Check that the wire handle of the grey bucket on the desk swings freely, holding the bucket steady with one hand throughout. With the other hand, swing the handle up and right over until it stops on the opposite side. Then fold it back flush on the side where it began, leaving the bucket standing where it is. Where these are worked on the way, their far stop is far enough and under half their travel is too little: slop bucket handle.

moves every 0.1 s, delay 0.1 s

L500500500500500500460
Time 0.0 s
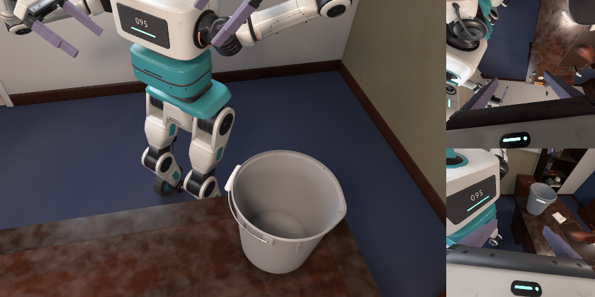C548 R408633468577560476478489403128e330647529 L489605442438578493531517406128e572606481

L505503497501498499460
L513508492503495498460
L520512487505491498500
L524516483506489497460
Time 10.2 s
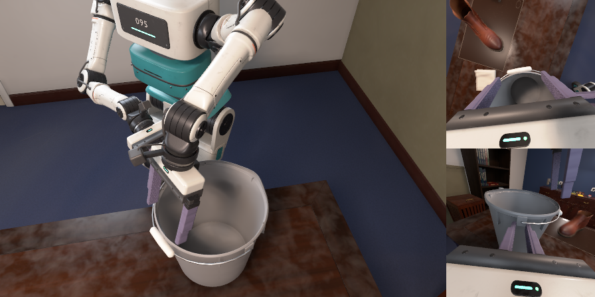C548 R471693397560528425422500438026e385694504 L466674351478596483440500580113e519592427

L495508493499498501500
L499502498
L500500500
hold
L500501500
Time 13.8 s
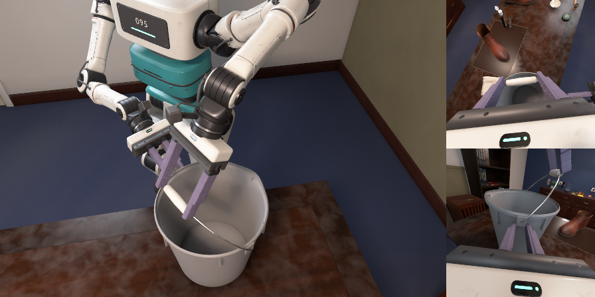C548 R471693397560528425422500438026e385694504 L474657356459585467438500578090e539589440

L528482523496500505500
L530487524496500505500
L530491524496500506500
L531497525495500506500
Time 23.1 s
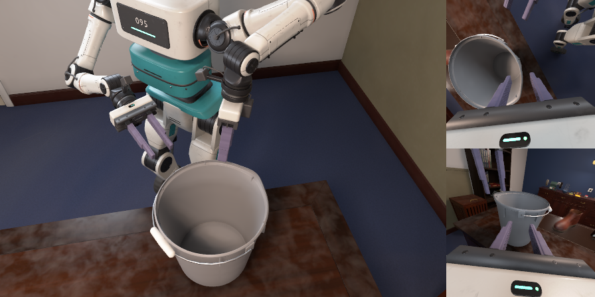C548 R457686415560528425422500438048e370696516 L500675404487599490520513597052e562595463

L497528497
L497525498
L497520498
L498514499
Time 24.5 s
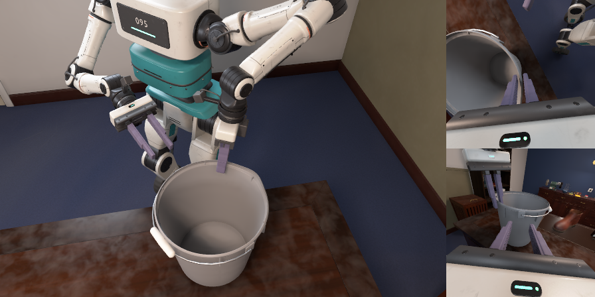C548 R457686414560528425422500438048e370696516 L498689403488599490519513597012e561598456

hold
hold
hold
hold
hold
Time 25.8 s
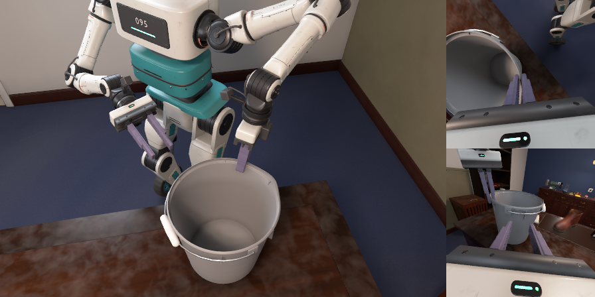C548 R457686414560528425422500438048e370696516 L513689403485599493540513591008e566600465

L537500497500513499500
L538499495500514499500
L538499494500514499500
L538500494500514499500
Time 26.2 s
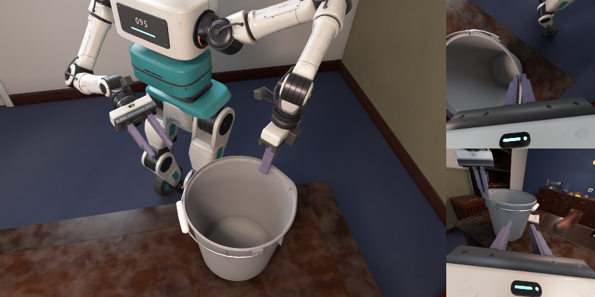C548 R457686414560528425422500438048e370696516 L530689401483599496560513579008e569603470

L537500493500515499500e505511499
L537500492500515499500e505512496
L537500491500515499500e503510493
L537500490500516499500e502510491
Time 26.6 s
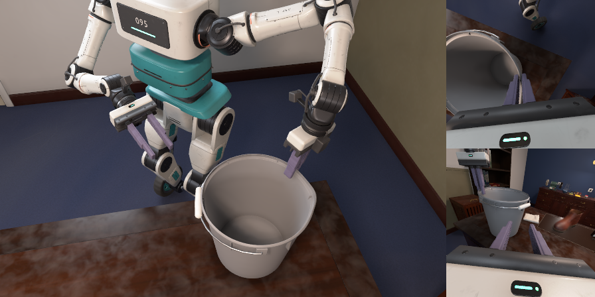C548 R457685414560528425422500438048e370696516 L547689397483598500577513563008e571608470

L535500489499516499500e501511489
L533499488499515499500e500510487
L530499489499514498500e500510487
L526500490499513498500
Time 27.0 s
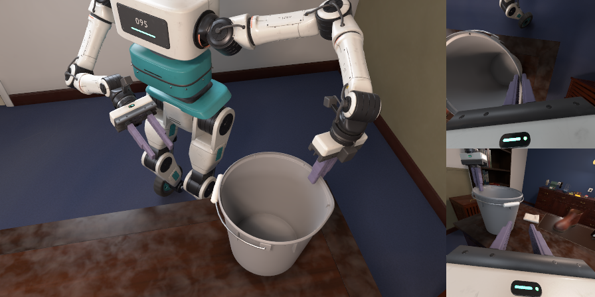C548 R457686414560528425422500438048e370697516 L562689392484599505590513542008e572613465

L522500491499511499500
L518500493499509499500
L512500495499506499500
hold
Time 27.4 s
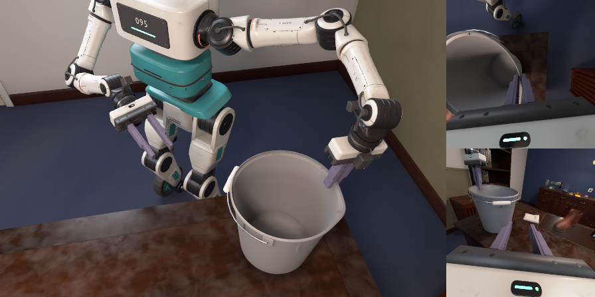C548 R457686414560528425422500438048e370696516 L570689389485599507595513527008e571617459

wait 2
L501500500500500499540
L501500500500500499540
L500500500500500499540
L500500500500500500540
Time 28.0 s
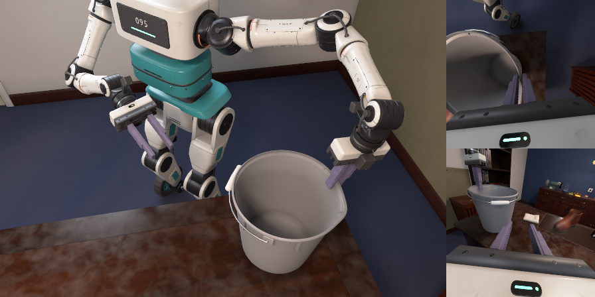C548 R457686414560528425422500438048e370696516 L571689389485599507596513526023e571618458

hold
hold
L500495499
L502485499
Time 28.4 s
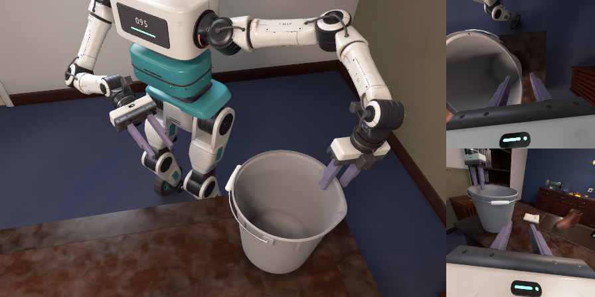C548 R457686414560528425422500438048e370696516 L571689388485599507596513526051e571618458

L503475501
L502468502
L499463505
L495461510
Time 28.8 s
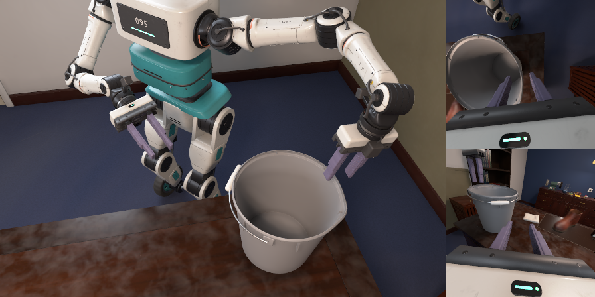C548 R457686414560528425422500438048e370696516 L572677389485599507596513526051e570616458

L492464516
L488471520500500500500
L486479520
L486486519e499486520
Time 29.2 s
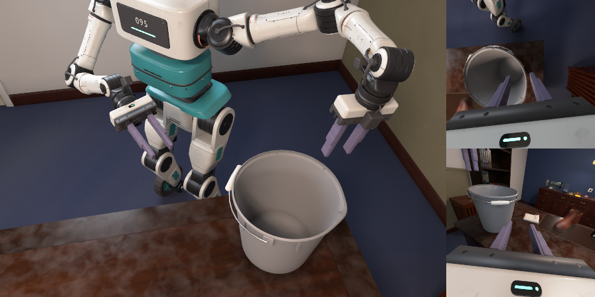C548 R457686415560528425422500438048e370696516 L568663396486599506596512526051e570609464

L490493514e497486515
hold
L499500501
hold
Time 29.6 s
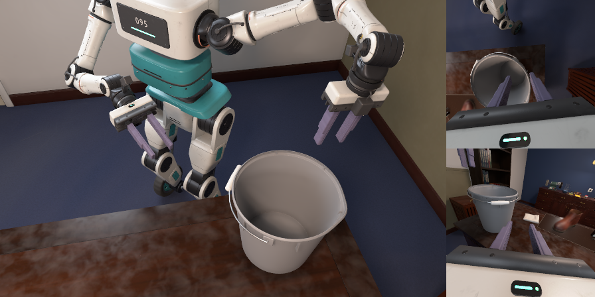C548 R457686415560528425422500438048e370696516 L565660401486599506596512526051e570604471

hold
hold
hold
hold
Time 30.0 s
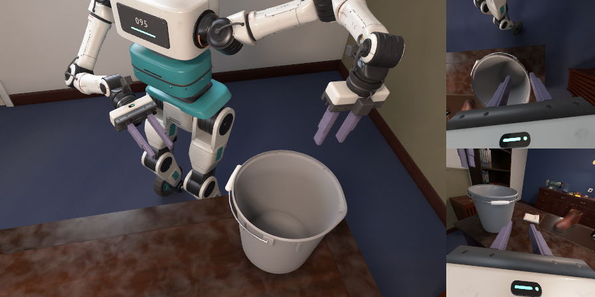C548 R457686415560528425422500438048e370696516 L564660401485599507596512526051e570604471

hold
hold
hold
hold
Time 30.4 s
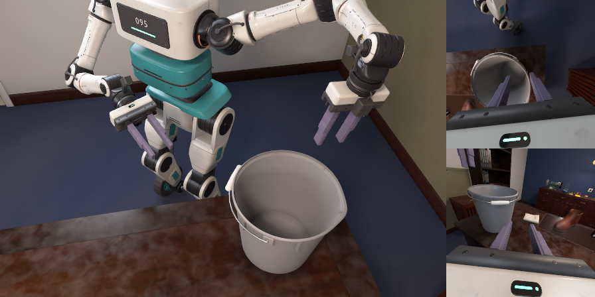C548 R457686414560528425422500438048e370696516 L565660401485599507596512526051e570604471

hold
hold
hold
hold
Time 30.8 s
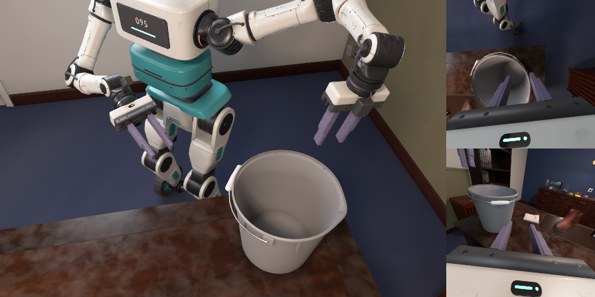C548 R457686414560528425422500438048e370696516 L565660401485599507596512526051e570604471

hold
hold
hold
hold
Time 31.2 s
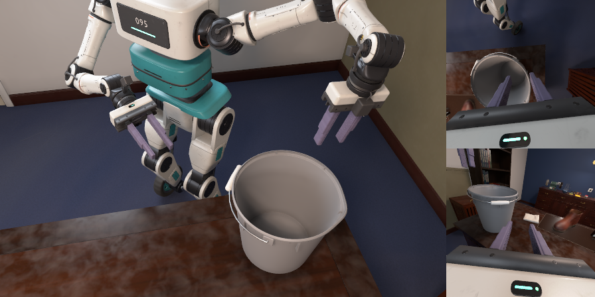C548 R457686414560528425422500438048e370696516 L565660401485599507596512526051e570604471

done
